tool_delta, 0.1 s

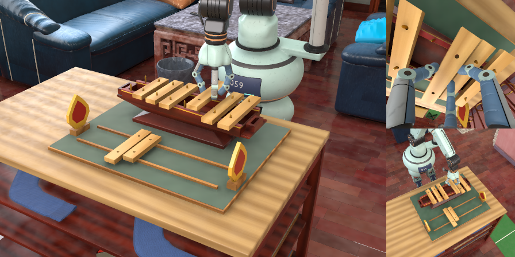R 63 566 1222, 0 100 0, 85 0 -52, 36, tips 0 -33 146, 19 12 145, -20 12 145. Base. Camera 711, 0 49 87, 100 -1 0

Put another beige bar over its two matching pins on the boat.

R500500509500500500485t500511497i499493498m501493499
